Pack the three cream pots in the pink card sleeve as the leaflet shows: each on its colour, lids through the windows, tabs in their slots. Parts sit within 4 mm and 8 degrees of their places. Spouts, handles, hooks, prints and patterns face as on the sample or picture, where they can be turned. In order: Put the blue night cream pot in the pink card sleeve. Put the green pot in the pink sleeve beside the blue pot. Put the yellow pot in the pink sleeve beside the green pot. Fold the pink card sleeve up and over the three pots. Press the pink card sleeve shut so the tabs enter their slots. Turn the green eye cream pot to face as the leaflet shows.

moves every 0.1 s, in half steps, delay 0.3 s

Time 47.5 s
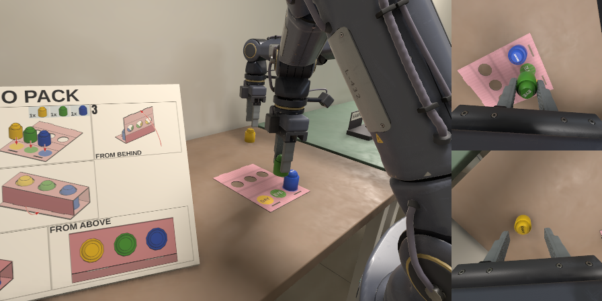C522 R526573492500600499519499402060e586510441 L536572405500600500519500402033e528478334

hold
hold
hold
hold
R501498496
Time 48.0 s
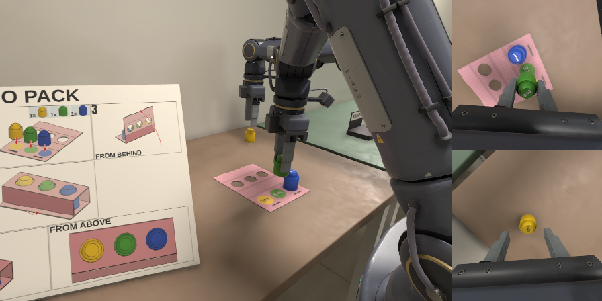C522 R526573494500600499520499402060e585512442 L536572404500600500520500402033e528478334

R500498494
hold
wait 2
R504516498 L500518497
R505534497 L498538496
R504548498 L498552496
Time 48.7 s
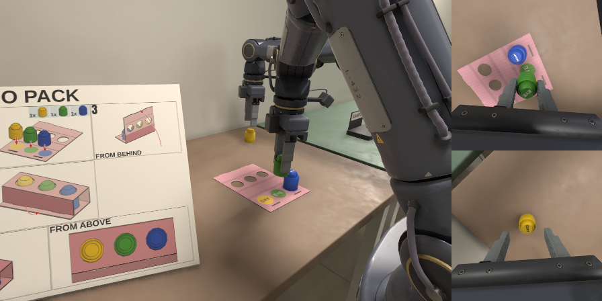C522 R525573493500600499520499402060e585512442 L536572404500600500520500402033e528478334

R503546497503500500500 L500550497
R501536498 L500540497
R501520498 L500524497500500500500
R501510498 L501510498
hold
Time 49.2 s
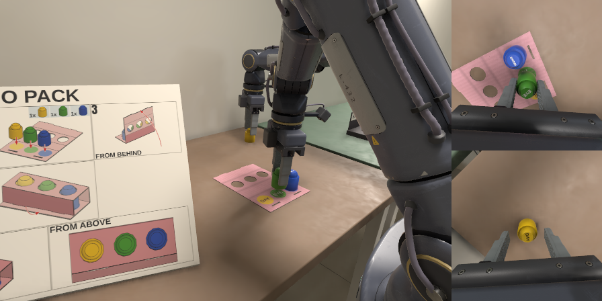C522 R526582493500600500520500402060e585513443 L536581404500600500520500402033e526481338

hold
R503498497500500500470 L500498497500500500515
hold
hold
hold
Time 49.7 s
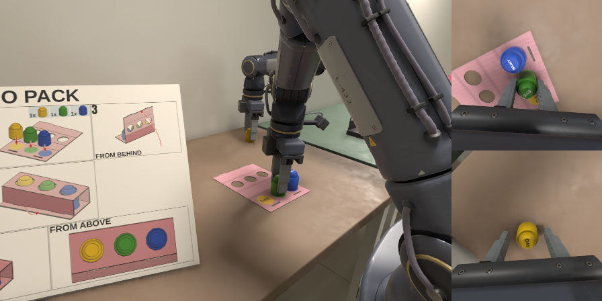C522 R526585493500600500520500402060e585513443 L536584404500600500520500402033e526482340

hold
hold
hold
R501498498500500500495
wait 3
R500498497
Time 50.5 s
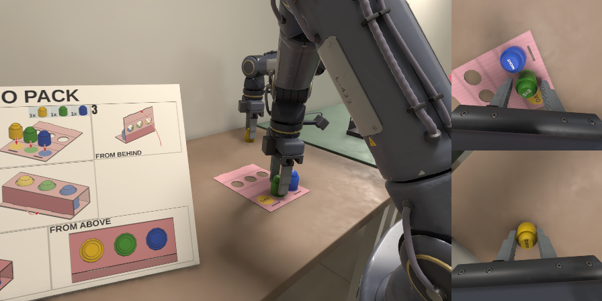C522 R526585493500600500520500402034e585513443 L536584404500600500520500402048e526482339

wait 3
R501486498 L501488498
R501474496500504500500 L501474498
R502462486500522500500 L501460498
R502458473500544500500 L498452499500502500500
R502454446500560500500 L487446502500514500500
R500452418500568500500 L469444505500528500500
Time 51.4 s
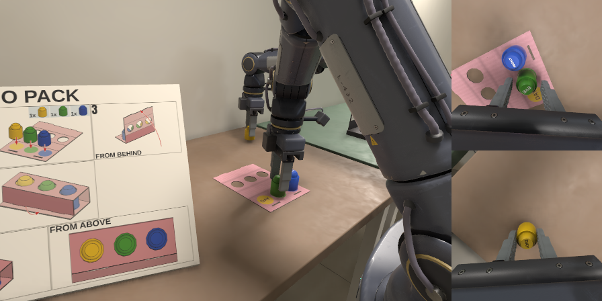C522 R526582493500600500517500401033e585513443 L536581404500600500520500402048e526481338

R501454395500572500500 L440446508498540499500
R502460385500574500500 L412450513497548500500
R501472387500574500500 L392464517499556502500e455530500
R501480395500572500500 L389480518499562502500
R500488399498572499500 L384492518499566502500
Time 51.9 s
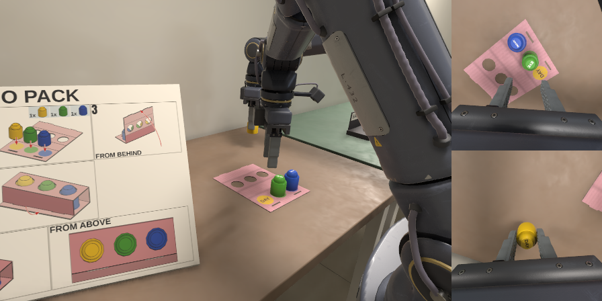C522 R526570474500600500461500408033e589497433 L527567406500600499497499400048e525479333

R502492403500572500500 L385500519499570502500
R502496406500572500500 L388510519499568502500
R502496406499574502500 L394514519499566502500
R501498408499574502500 L416514514500552503500
R502500406500574500500 L441514510500536503500
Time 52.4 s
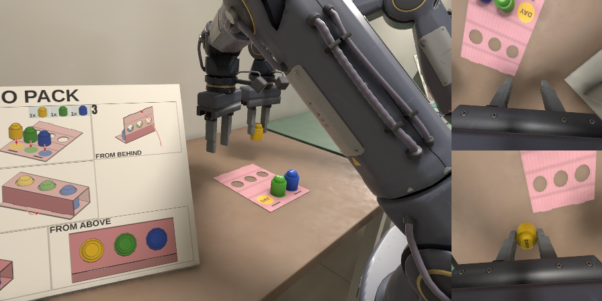C522 R526567448500600501413501450033e593483417 L497564411499600498443498418048e514489335

R502502406500574500500 L472508505502520501500
R502506406500574500500 L492502501
R502508409500572500500
R502510409500572500500
R502512409500574500500
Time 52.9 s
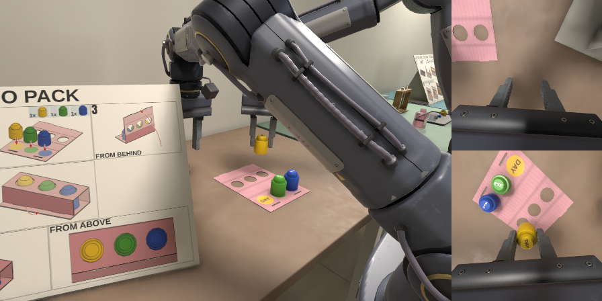C522 R527567424500600500401500515033e595476402 L480567413498600498419498442048e507499340

R503512415500568500500
R503510433499554502500
R501510450499540502500
R503504476500520500500
R504502490500508500500
